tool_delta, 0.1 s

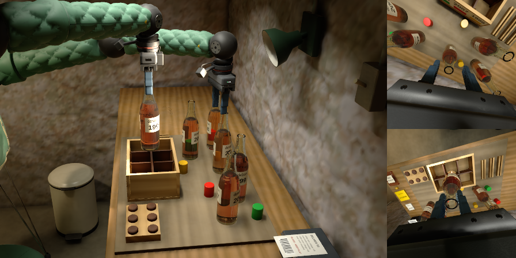R -128 407 1127, 0 100 0, -14 0 99, 27. L 100 492 1202, -1 100 0, -37 0 93, 55. Camera 756, 1 43 90, 100 -3 0

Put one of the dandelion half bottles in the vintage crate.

R520547502500500500473 L484499493499499518500
